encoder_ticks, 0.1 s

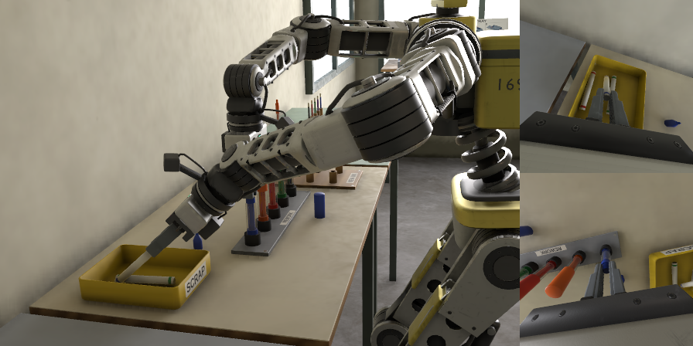R joints 96 -18 -105 64 -77 78 -98, 394 164 117, 0 0 -100, 3 100 0, 12. L joints 67 79 -92 115 -155 42 73, 495 370 84, 75 6 -66, 8 -100 0, 12. Torso joints 381. Base. Camera 73 1201 464, 27 -92 -28, -96 -26 -5
3145,1842,858,2776,1170,2934,928,12,2809,2952,1005,3361,290,2527,2877,12,381,0,0,2048

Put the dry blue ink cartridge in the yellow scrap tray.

3144,1840,857,2772,1170,2936,925,0,2813,2957,1008,3369,298,2532,2871,0,381,0,0,2048
